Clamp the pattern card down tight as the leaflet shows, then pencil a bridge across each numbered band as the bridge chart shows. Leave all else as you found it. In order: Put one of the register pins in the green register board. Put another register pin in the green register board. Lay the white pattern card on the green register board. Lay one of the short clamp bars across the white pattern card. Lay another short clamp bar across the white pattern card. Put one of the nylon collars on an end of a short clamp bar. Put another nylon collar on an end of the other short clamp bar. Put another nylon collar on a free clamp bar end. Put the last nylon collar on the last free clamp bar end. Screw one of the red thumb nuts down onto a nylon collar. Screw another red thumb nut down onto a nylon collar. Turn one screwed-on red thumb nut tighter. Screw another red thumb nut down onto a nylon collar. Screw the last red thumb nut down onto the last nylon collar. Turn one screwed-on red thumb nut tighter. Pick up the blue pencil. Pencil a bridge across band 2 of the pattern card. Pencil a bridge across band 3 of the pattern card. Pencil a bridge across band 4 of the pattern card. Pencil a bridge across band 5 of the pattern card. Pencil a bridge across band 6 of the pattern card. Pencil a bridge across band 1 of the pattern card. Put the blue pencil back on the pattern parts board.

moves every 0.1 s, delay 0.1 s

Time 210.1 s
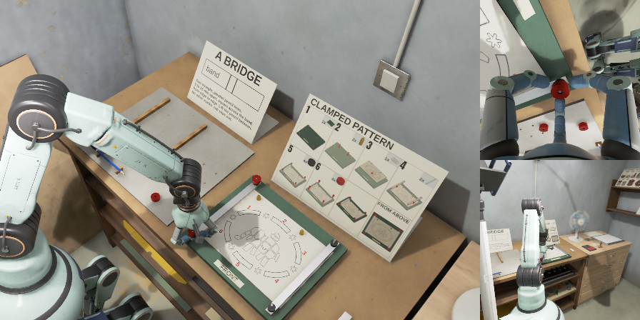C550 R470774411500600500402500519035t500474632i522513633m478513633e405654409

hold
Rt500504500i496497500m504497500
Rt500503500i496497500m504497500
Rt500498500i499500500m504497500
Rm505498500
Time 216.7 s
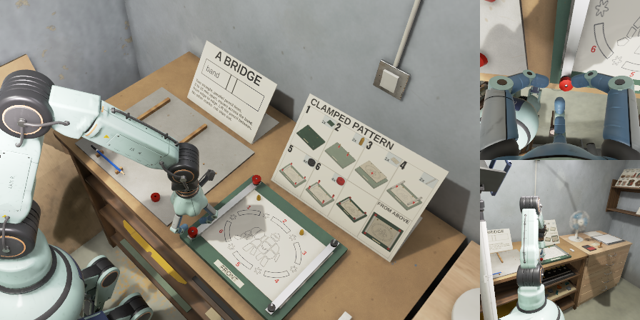C550 R469764419501600500554499416039t500473633i524514633m476514632e399651411

R498498546501456500500
R497500545501457500500
R497502545501457500500
R497505545501457500500
R498508541500458500500
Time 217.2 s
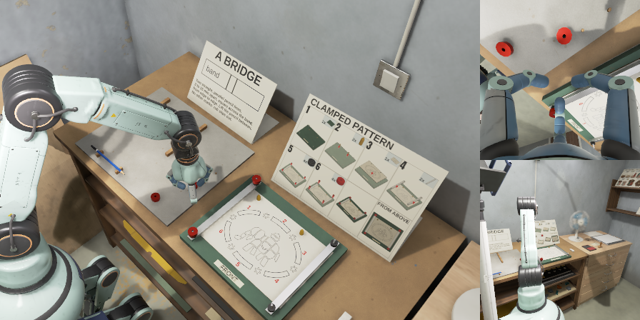C550 R468764444501600500599499483039t500473633i524514633m476513632e401654417

R499514531500460500500
R499521518501465500500
R499521508501473500500
R500516502501482500500
R500509500500491500500
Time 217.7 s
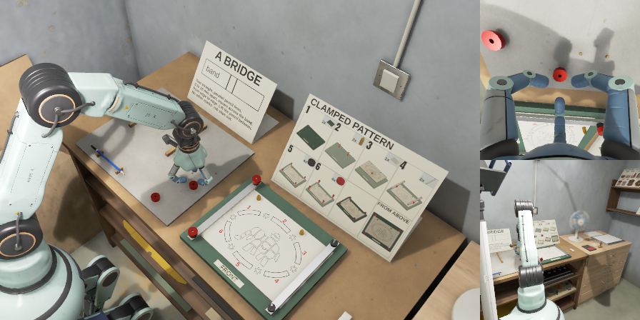C550 R467773456501600501589499545039t500473633i524514633m476513632e406658423

R500503499
hold
R500500500501500500500
hold
hold
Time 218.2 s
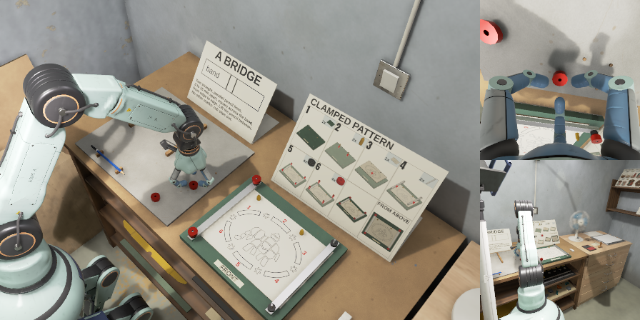C550 R467774456501600501587499549039t500473633i524514633m476513632e407658423

R500508500
R499516499
R500519499
R500516500
R500509500499500500500
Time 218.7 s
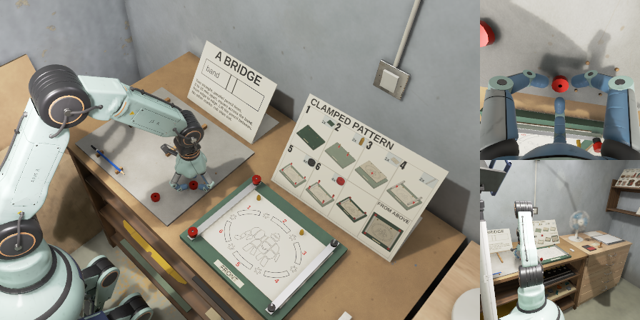C550 R467781456501600501587499549039t500473633i524514633m476513632e410661425

hold
hold
Rt500506500i496498500m504498500
hold
Rt500505500i496498500m504498500
